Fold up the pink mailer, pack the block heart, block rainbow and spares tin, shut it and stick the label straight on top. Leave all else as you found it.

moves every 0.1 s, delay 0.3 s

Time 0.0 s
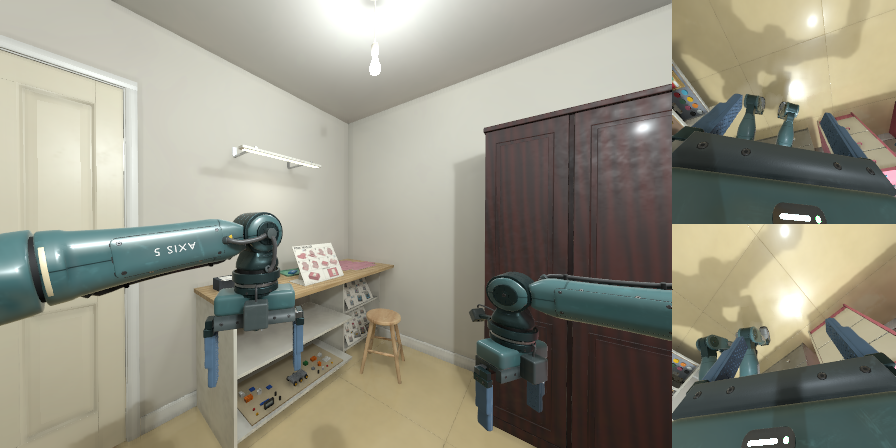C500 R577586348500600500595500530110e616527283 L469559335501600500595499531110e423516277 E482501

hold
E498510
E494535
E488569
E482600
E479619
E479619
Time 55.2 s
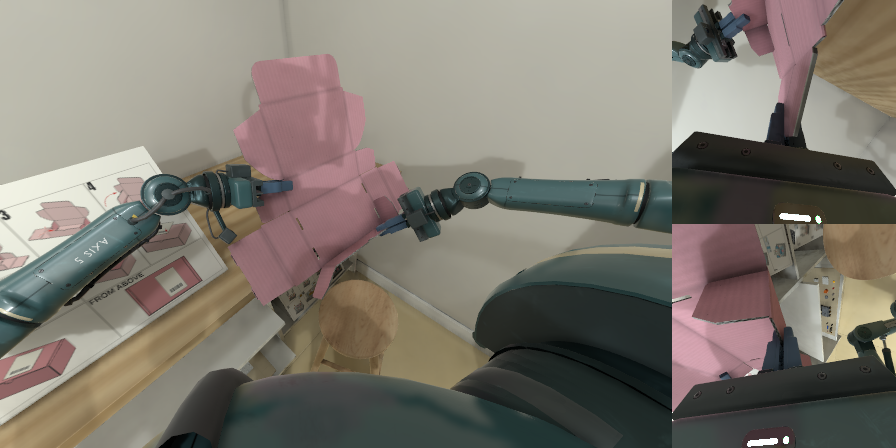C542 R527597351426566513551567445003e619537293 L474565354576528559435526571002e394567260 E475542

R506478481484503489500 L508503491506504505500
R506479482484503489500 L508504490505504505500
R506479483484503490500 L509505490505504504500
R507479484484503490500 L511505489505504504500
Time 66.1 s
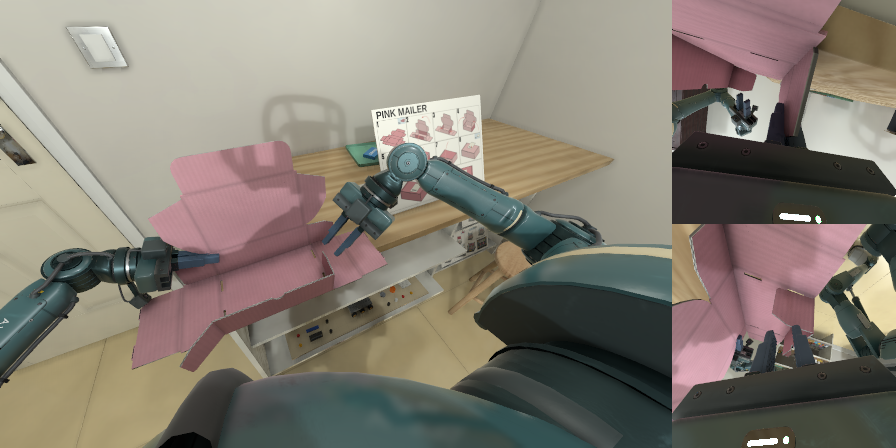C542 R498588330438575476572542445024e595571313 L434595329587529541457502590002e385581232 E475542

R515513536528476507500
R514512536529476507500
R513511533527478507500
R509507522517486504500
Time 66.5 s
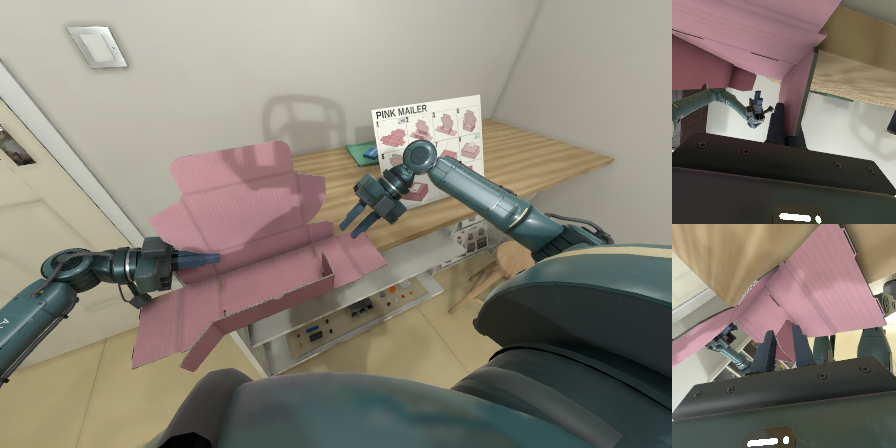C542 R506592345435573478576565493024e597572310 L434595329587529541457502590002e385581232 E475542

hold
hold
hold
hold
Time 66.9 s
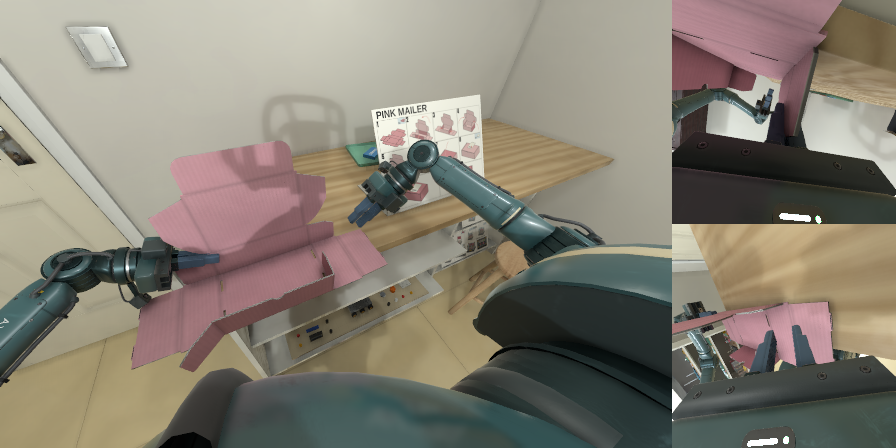C542 R511596357434573484567567531024e596573310 L434595329587529540457502590002e385581232 E475542

hold
hold
R500499499
hold
R500500500
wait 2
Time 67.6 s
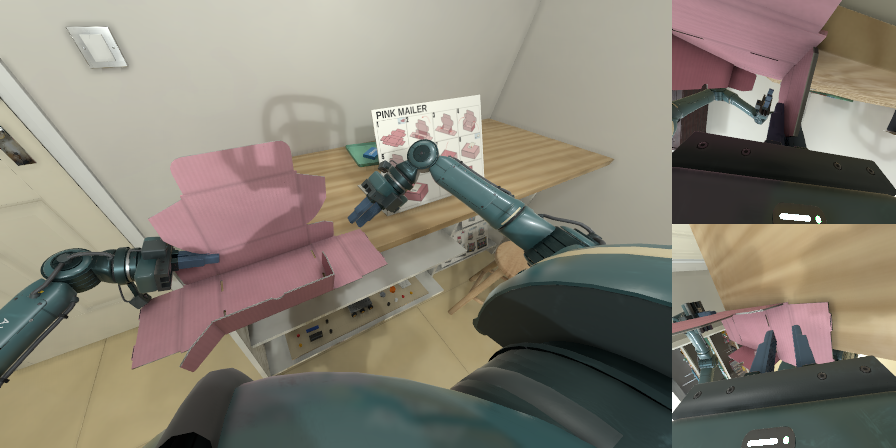C542 R511596356434574484567567531024e596573311 L434595329587529541457502590002e385581232 E475542

R484506516502504507476
R468512530504508513500
R461515522503507510500
R462512504502505505500
R472509489503504503500
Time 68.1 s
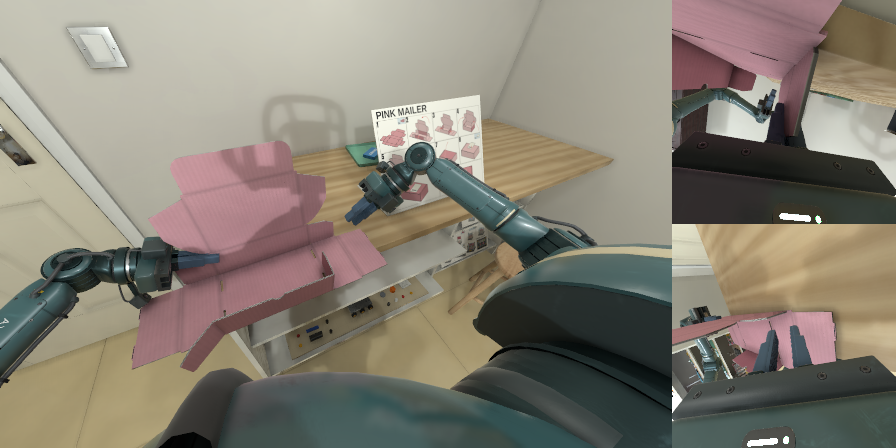C542 R507597361429570488564571530014e594575311 L434595329587529541457502590002e385581232 E475542

R484508481505505502500
R498504474507508500500
R504502469510509497500
R500502466512507493500
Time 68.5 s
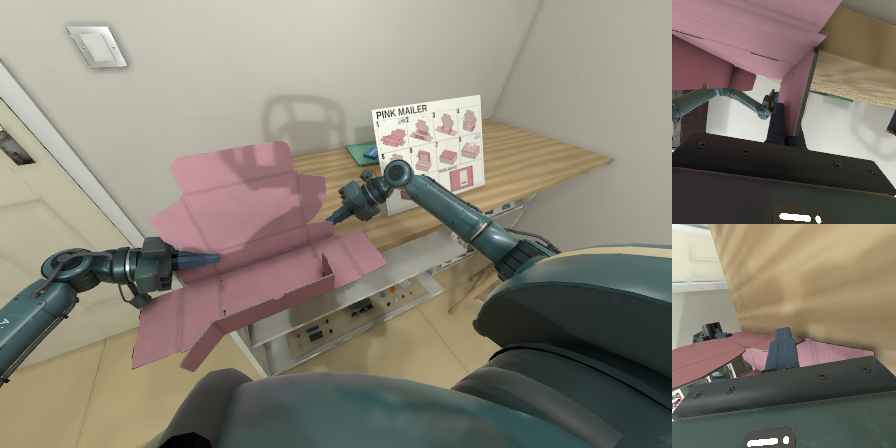C542 R493602361423564496561574529000e587582311 L434595329587529540457502590002e385581232 E475542

R493503468513506490500
R483503472512504487500
R476501480511503485500
R471500490509502485500
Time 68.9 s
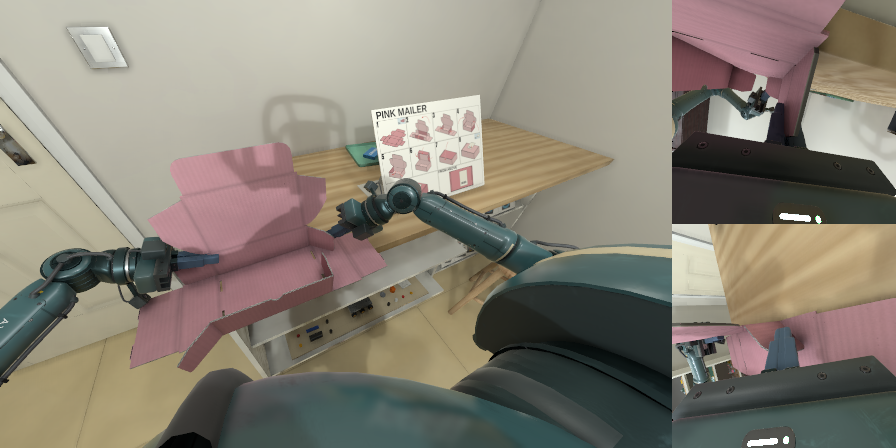C542 R493603349428568515568565533000e596581304 L434595329587530540458502591002e385581232 E475542

R470500497507501486500
R472500505505500489500
R476499508504499492500
R496500502501499495500
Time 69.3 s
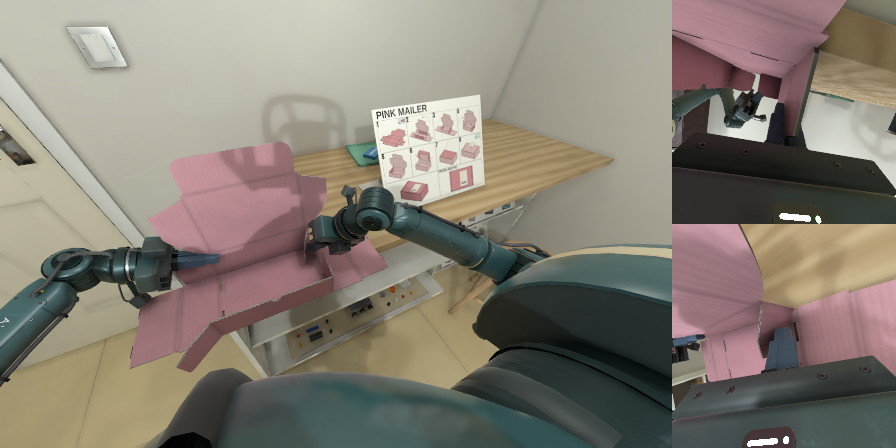C542 R483603342444578529581544538000e585585310 L434595329587529540458502591002e385581232 E475542

R517500493498498497500
R529500494496498498500
R530500500495498498500
R529501507493498497500
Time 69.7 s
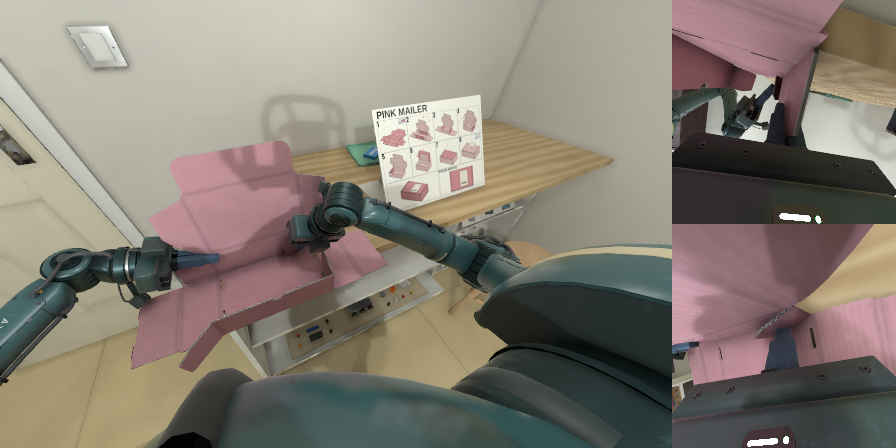C542 R478603342452582532585534540000e572586316 L434595329587529541457502590002e385581232 E475542

R527500510493497497500
R517499508495498498500
hold
hold
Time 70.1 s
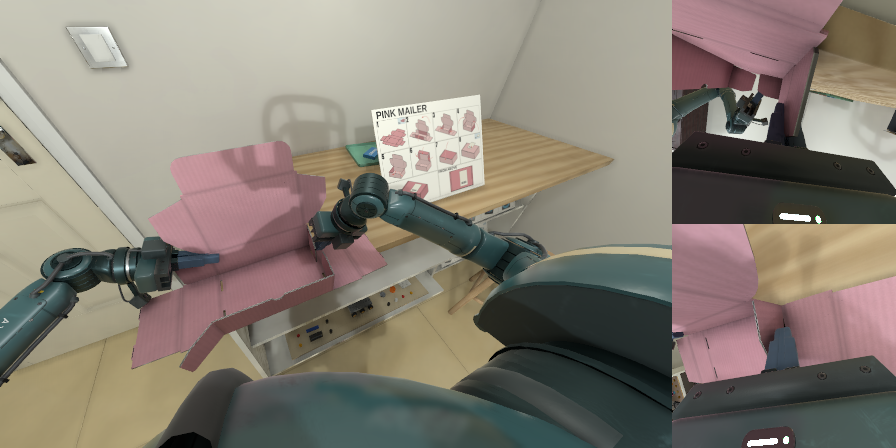C542 R488603343454585525585534540000e582582314 L434595329587529541457502590002e385581232 E475542

R500500500
hold
R503501498499500500540
R520503487494498499540
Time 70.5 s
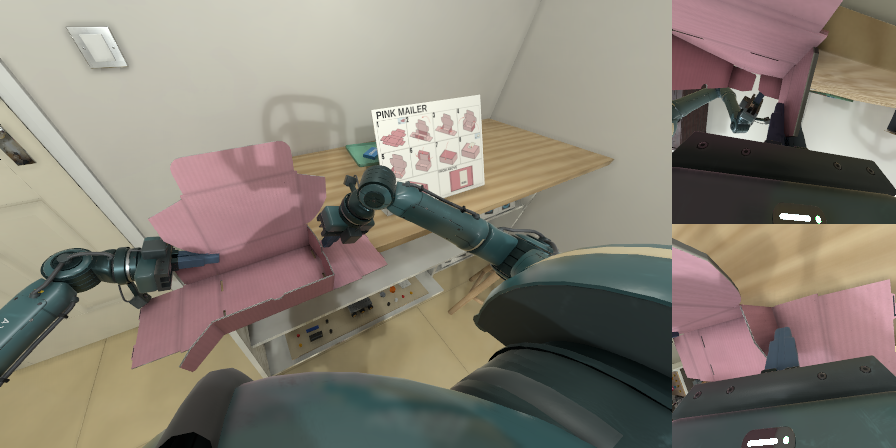C542 R493603345455587520585534540000e585580314 L434595329587529541457502590002e385581232 E475542

R539505476489495499540
R549506470486494499539
R550507470485494499500
R550509471486495500500
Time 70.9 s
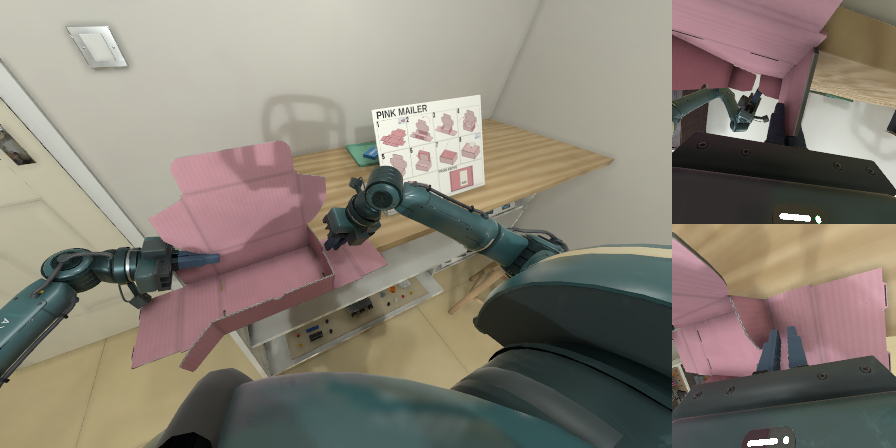C542 R499603341456589514585536540016e588579312 L434595329587529540457502590002e385581232 E475542

R548513474487495503500
R541521482490497506500
R536532491492499508500
R525537502495500509500
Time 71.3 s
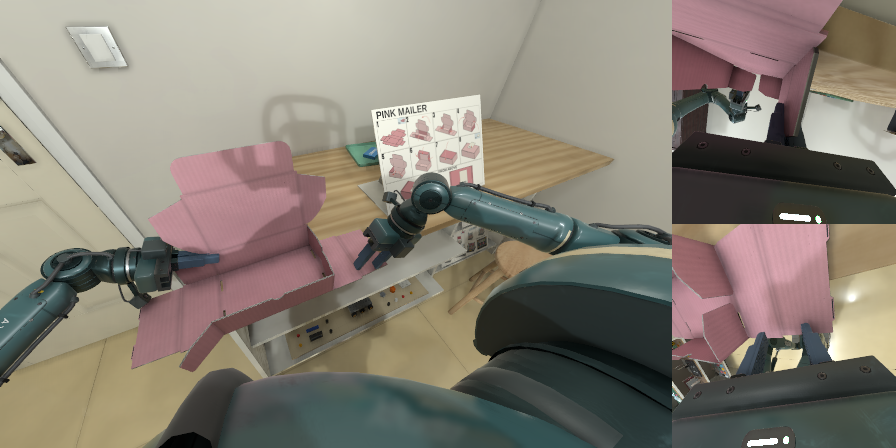C542 R519607329455589493581544538050e609565301 L434595329587529540457502590002e385581232 E475542

R515539509497500508500
R506537514497500507500
R501530518498500505500e493547497
R493518523498500504500e488543502
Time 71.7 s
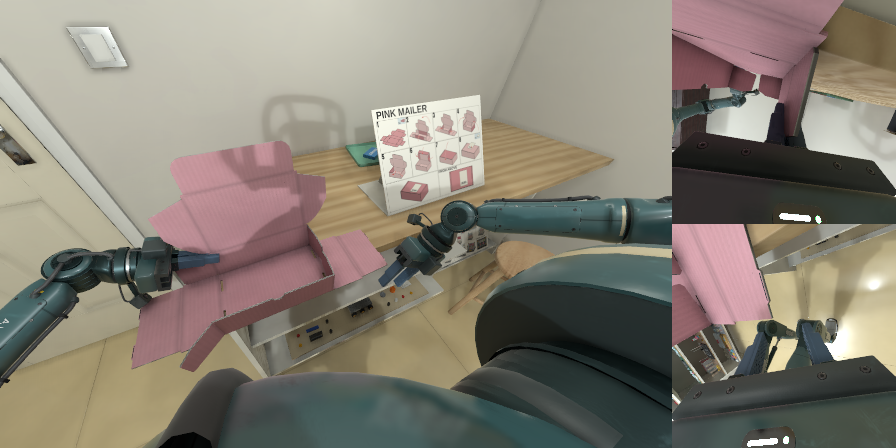C542 R533620327445582484575557535050e618543295 L434595329587529541457502590002e385581232 E475542

R488506526499500503500
R488488516499500502500
R491472504499500502500
R491464497499500503500
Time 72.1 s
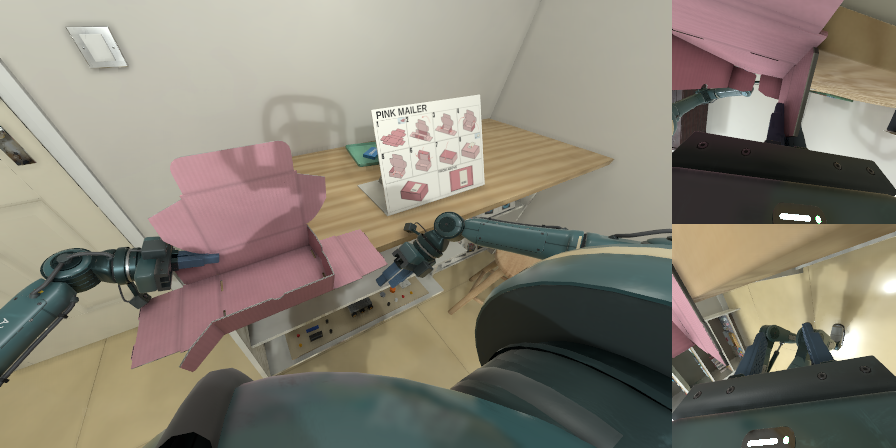C542 R531631335439577481570564533050e615561294 L434595329587529541457502590002e385581232 E475542

R490464494498500504500
R487465494498500504500
R486466494498500503500
R484468494499500502500
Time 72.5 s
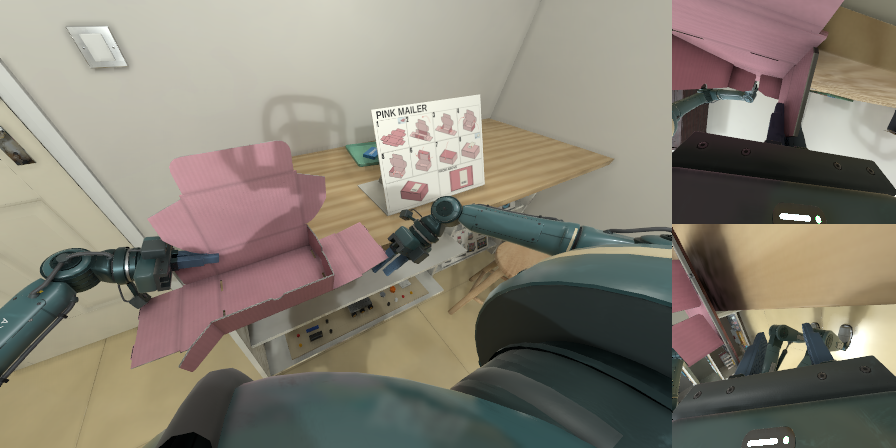C542 R527619337436574480567567531050e613562296 L434595329587529540457502590002e385581232 E475542

R481470494
R477472495500500501500
R474475496
R471479498499500502500
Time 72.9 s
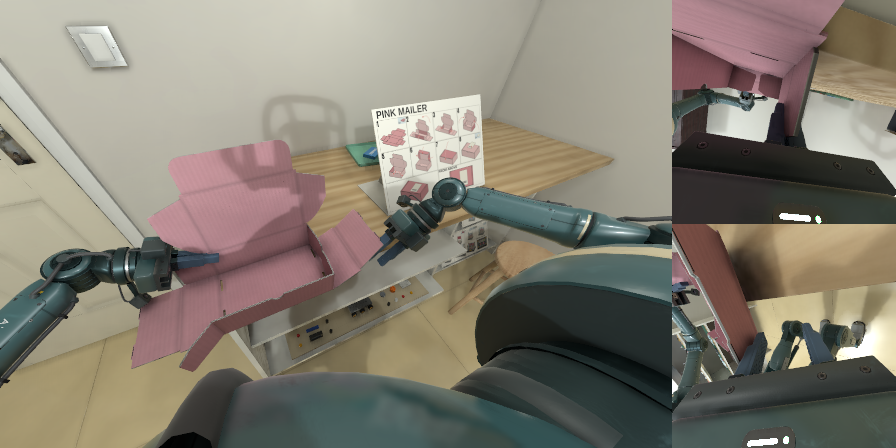C542 R522607335433571478565570530050e614558297 L434595329587528541457502590002e385581232 E475542

R468482498
R467487500
R465491500
R465495500501500499500
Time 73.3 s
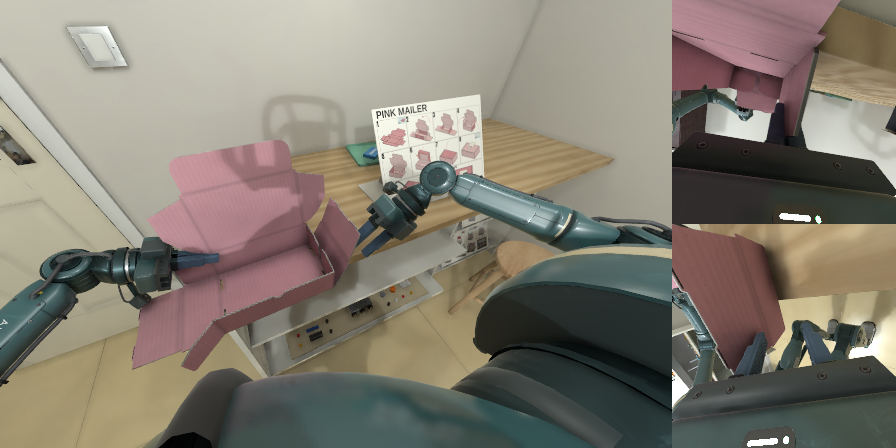C542 R510595333432570478563572530050e609564301 L434595329586529541456502590002e385581232 E475542

R466499500502500497500
R471503501503501493500
R479505503505501488500
R487507504507501485500
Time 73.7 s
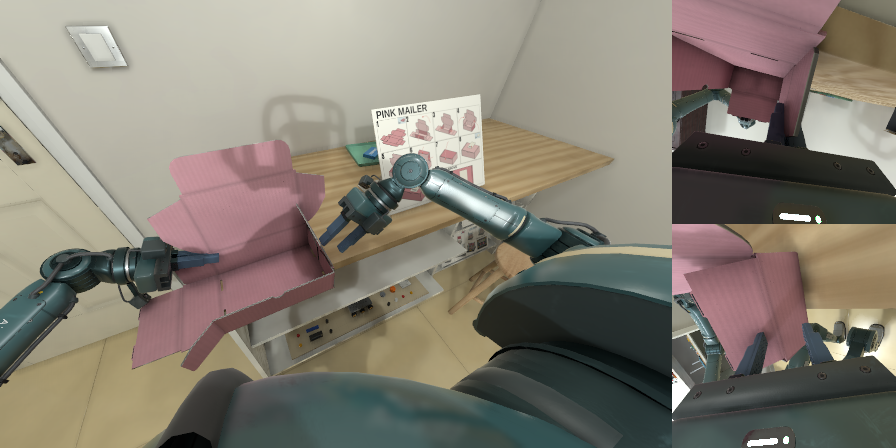C542 R495592333433571478564571531050e597572310 L434595329586529541456502590002e385581232 E475542

R493508504509500483500
R497510503509500482500
R498511502508501482500
R499512501508501482500
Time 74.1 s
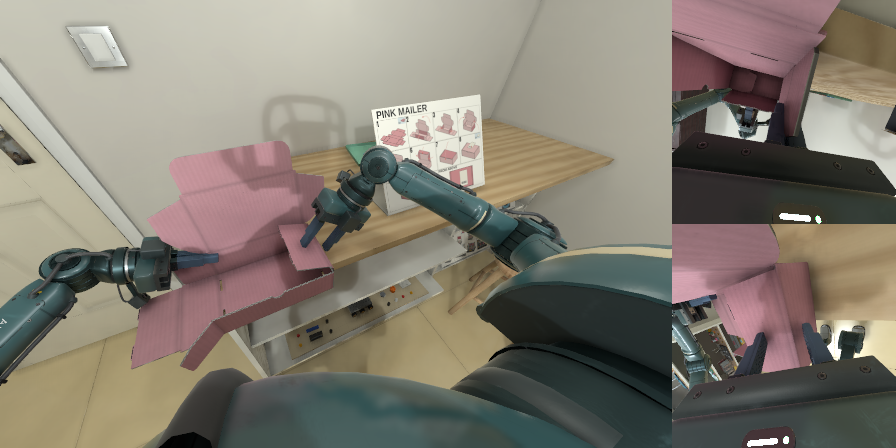C542 R487593334446583484575556535050e584574318 L434595329586529541456502590002e385581232 E475542

R499513500508500482500
R500513500508500482500
R500513500508500482500e476489511
R501516500507500484500e481487510
